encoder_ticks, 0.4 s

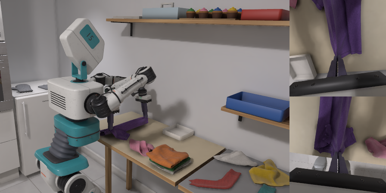R joints 118 12 -111 126 -74 63 105, 275 -22 862, 0 0 -100, 0 -100 0, 4. L joints 94 -2 -98 44 99 -77 45, 611 -23 862, 11 -12 -99, 2 99 -12, 4. Torso joints 288. Base. Camera -647 -1195 1514, 70 66 -28, 69 -72 4
3395,2186,782,3481,1203,2764,3242,4,3115,2023,929,2551,3173,1168,2558,4,288,0,0,2048

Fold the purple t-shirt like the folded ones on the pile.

3448,2225,856,3467,1304,2833,3193,0,3147,2106,992,2633,3210,1180,2554,0,288,0,0,2048
